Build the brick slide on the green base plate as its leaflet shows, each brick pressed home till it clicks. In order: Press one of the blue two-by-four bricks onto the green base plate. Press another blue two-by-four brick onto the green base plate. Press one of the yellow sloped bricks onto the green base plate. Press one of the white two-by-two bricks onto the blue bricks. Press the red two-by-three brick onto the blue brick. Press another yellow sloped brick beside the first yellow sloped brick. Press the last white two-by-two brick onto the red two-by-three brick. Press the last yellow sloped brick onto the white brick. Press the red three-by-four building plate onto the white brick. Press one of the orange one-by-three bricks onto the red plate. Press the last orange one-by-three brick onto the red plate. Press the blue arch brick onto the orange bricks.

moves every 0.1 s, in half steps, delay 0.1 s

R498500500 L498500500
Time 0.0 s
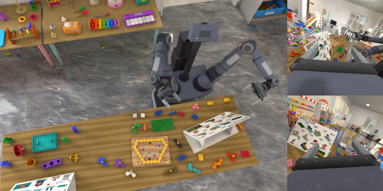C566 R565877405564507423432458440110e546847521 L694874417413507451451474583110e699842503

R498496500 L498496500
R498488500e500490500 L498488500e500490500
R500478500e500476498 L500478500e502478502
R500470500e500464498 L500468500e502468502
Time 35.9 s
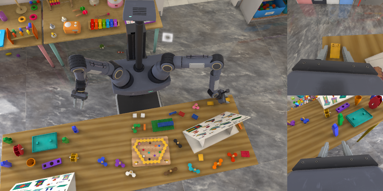C566 R387912410482568429403500525042e409796436 L691953446574567503503500400047e635841469

L498498502500500500460
L498498502500500500469
hold
hold
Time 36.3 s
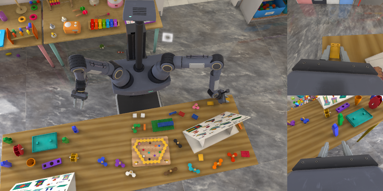C566 R387912410482568429403500525042e409796436 L691953446574567503503501400030e635840469

hold
L500480500
L500458500
L498436500498500500500
L500426502
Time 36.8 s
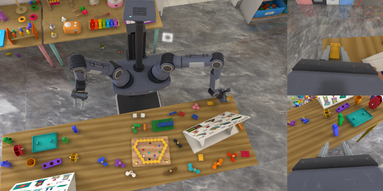C566 R387912410482568429403500525042e409796436 L691947446574567503503500400030e634836469

L504434499
L505450497
L503472497
hold
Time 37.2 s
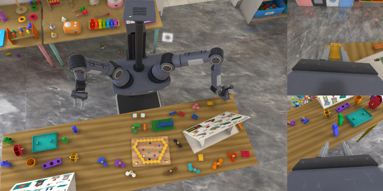C566 R387912410482568429403500525042e409796436 L692934445574567502503500400030e629824471

hold
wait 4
L500500502
hold
hold
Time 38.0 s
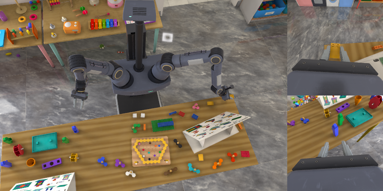C566 R387912410482568429403500525042e409796436 L692934445574567502503500400030e629824471

hold
B500498500
B500490500
L498496500 B500479500
B500468500
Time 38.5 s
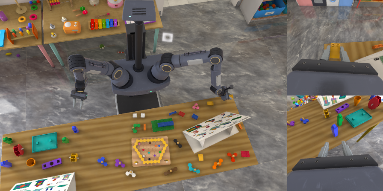C566 R385911409481568429403500525042e408796436 L690935445574567502503500400030e627824470

B500458500
B500450500
B499443500
B499439500
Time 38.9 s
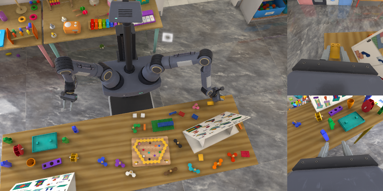C566 R364912406482568429403500525042e390796432 L670934441574567502503500400030e610824467

B500437500
B500436500
B500436500
B500440500
